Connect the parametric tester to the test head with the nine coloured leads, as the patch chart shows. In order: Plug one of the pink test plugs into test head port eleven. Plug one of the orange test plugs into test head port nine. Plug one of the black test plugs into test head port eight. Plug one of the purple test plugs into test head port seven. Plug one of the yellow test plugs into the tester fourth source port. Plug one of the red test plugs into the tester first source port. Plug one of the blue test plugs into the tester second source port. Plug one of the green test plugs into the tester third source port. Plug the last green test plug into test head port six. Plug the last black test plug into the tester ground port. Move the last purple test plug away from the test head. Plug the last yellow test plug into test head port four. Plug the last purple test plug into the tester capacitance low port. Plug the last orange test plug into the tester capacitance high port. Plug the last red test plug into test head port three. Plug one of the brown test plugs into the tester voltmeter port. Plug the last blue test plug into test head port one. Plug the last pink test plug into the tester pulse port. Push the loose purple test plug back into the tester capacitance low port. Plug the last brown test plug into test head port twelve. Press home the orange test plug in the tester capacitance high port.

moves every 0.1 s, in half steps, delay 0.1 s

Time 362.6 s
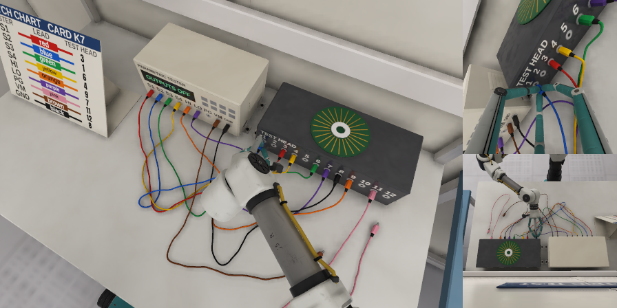C563 R520666338532563570473577443007t500494697i510505699m490505699e535598209

hold
Ri480494493
Rt500507498i473490488m527490488
R501498506t500508497i471489487m529490487
R502498509
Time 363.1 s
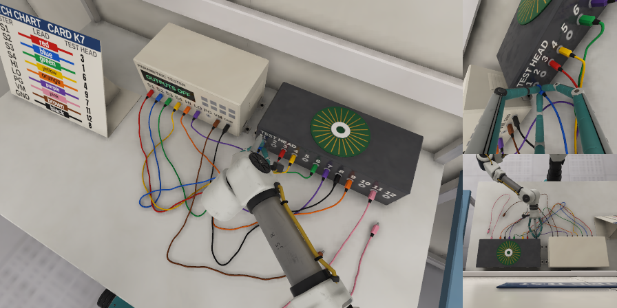C563 R520666338532563570473577443006t500494697i510505699m490505699e535598209

R504498511
R505498513t500506498i472490487
R507498516
R507498516
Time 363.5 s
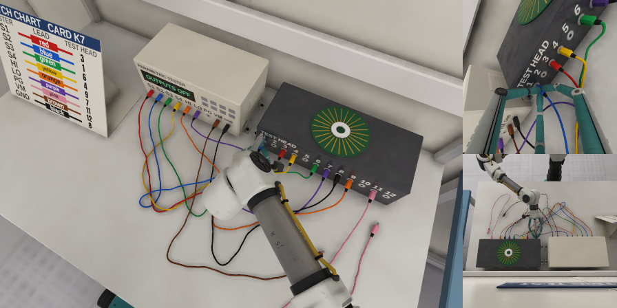C563 R520666338532563570473577442005t500496697i510506699m490506699e534598210

R507498516t500504499
R507498516t500503499
hold
Rt500503499
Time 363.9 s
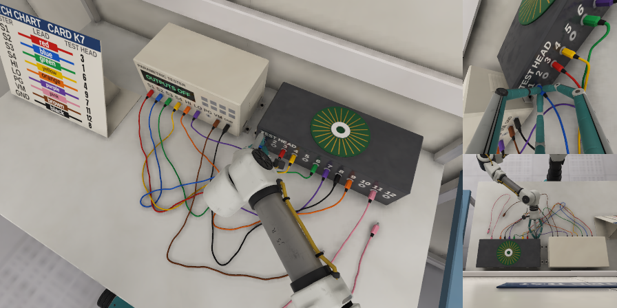C563 R521666340532564570473577442005t500497696i509507699m490507699e534598211

hold
Rm529490487
Rm530490487
Rt500502500i479491492m523492491
R503498505t500501500i493497498m508497498
R500498502t500499500i501500500m499500500
R498496500t500498500i501500500m499500500
R494494492t500497500i501501500m499501500
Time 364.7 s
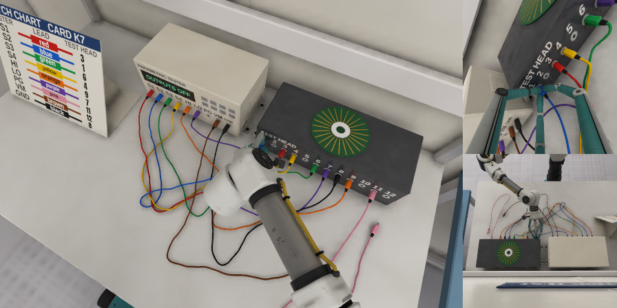C563 R521666340532563570474577443008t500497696i511508699m488507699e534598211

R487482485t500497500i501501500m499501500
R485468476e503486480
R485458466500502500500t500489502i507503500m493504500e505478468
R492454453t500485502i509504500m492504500
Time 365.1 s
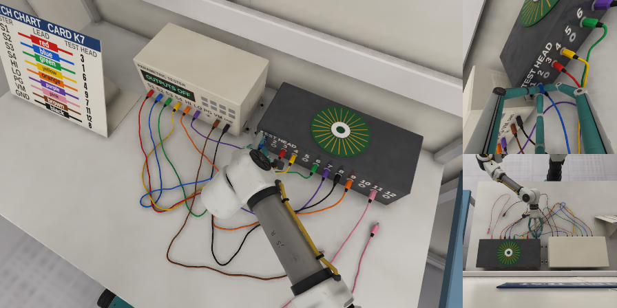C563 R520663338532563571474578443013t500493697i512509699m487508699e534597209

R522462433498504500500t500486502i507503500m494503500
R554474416498504502500
R583486406498506502500t500497501
R597492401498508502500e511524373
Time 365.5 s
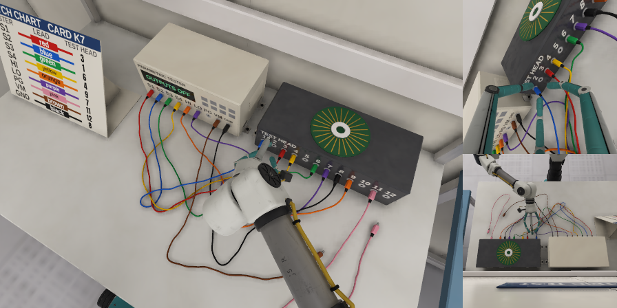C563 R525658327534564569472577443034t500477699i520512699m480512699e536595199

R599496402498508502500e505526372
R599498402498508502500e498528376
R601498402498508502500e492530381
R603498401498508500500
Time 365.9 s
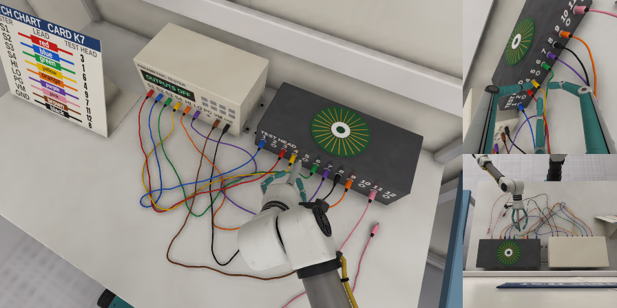C563 R541657311536565567469576443035t500476700i520512699m480512699e537599179

R603498401498508500500
R603496401498508500500
R601496400498508502500
R602496402498508502500
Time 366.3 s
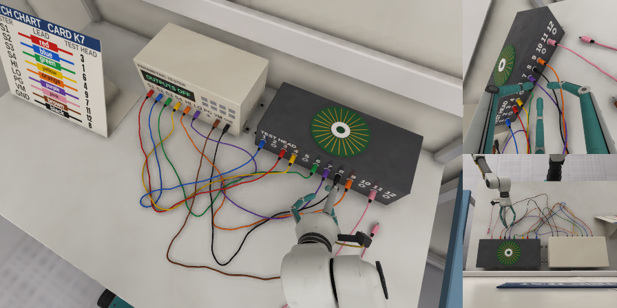C563 R559658295539566565466576444035t500476700i520512699m480512699e534605161

R602496402498508502500
R602496402498508500500
R603496401498508500500
R600500404498508500500
